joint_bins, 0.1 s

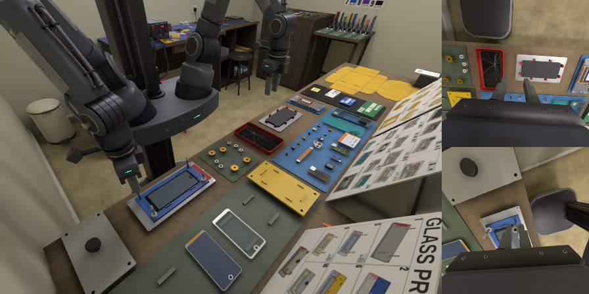R joints 21 21 7 127 -41 34 -56, 338 -287 84, 0 0 -100, -97 23 0, 14. L joints 1 8 -10 120 -24 50 3, 349 301 172, 0 0 -100, 1 100 0, 35. Torso joints 512. Base. Camera 755 -377 533, -54 54 -65, 70 72 1

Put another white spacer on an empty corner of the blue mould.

127 134 124 128 122 122 133 22 128 128 128 128 128 128 128 81 128 128 128 128
